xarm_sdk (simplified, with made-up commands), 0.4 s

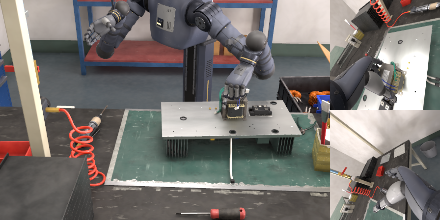R 490 8 302, 53 83 -16, 79 -55 -25, 96, tips 15 -12 123, 21 106 124, 4 106 125, -13 107 122, -28 104 102. L 324 597 168, -7 -1 -100, -99 -10 7, 72, tips 15 13 123, 15 -106 124, 6 -44 74, -10 -40 66, -22 -39 60. Camera 1377 1406 887, -57 -65 -50, -74 67 -1
right.set_servo_cartesian([490.3, 8.4, 302.1, -122.9, -72.4, -0.8])
right.set_gripper_position(850)
right.move_thumb(14.9, -12.0, 123.1)
right.move_index(21.1, 105.6, 124.2)
right.move_middle(3.9, 106.3, 125.3)
right.move_ring(-12.6, 106.7, 121.6)
right.move_little(-28.1, 104.3, 102.2)
left.set_servo_cartesian([323.8, 597.2, 168.1, 175.7, 0.0, -84.4])
left.set_gripper_position(641)
left.move_thumb(15.1, 12.6, 122.9)
left.move_index(15.5, -105.9, 123.7)
left.move_middle(6.2, -43.6, 74.1)
left.move_ring(-10.1, -39.8, 65.9)
left.move_little(-21.6, -38.8, 59.5)

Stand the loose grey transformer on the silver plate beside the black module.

right.set_servo_cartesian([490.3, 8.0, 302.3, -122.8, -72.4, -0.9])
left.set_servo_cartesian([324.2, 598.9, 231.1, 182.0, 5.7, -84.5])
left.set_gripper_position(639)
left.move_thumb(15.4, 13.1, 122.9)
left.move_index(15.4, -106.2, 123.3)
left.move_middle(6.2, -43.8, 74.1)
left.move_ring(-10.2, -39.9, 65.2)
left.move_little(-21.4, -38.8, 59.4)
